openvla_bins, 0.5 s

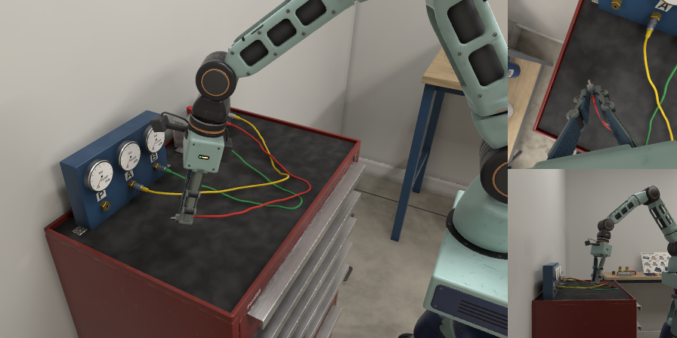R -129 80 891, -25 83 50, -13 -54 83, 13. Base. Camera 646, 0 -83 -55

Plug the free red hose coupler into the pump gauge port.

63 128 141 128 189 169 1 128 128 128
